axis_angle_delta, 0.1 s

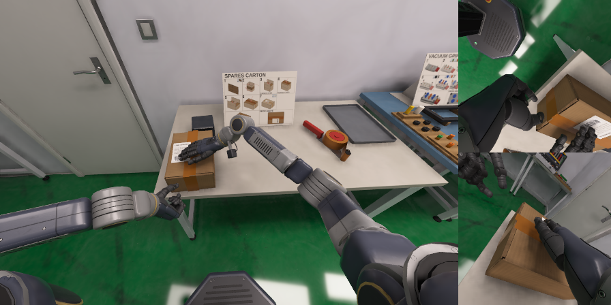R 547 72 853, 1 14 -99, 8 99 14, 30, tips 55 104 74, 27 143 97, 5 153 102, -18 145 98, -40 123 85. L 398 159 887, 86 -32 -39, 42 4 91, 13, tips 15 -27 125, 15 -67 125, 6 -43 74, -10 -40 66, -22 -39 59. Base. Head -3 47. Camera 113 -2 1381, 68 -4 -73, -5 -100 0

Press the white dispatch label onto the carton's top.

right position: 0.0 0.1 -2.1; rotation: 0.79 -0.60 -0.06 0.3; gripper: 3.0; thumb: 0.0 0.0 0.0; index: 0.0 0.0 0.0; middle: 0.0 0.0 0.0; little: 0.0 0.0 0.0
left position: 0.0 0.0 0.0; gripper: 1.3; thumb: 0.0 0.0 0.0; index: -0.1 0.0 -0.1; middle: 0.0 0.0 0.0; ring: 0.0 0.0 0.0; little: 0.0 0.0 -0.1
base: 0.0 0.0 0.0
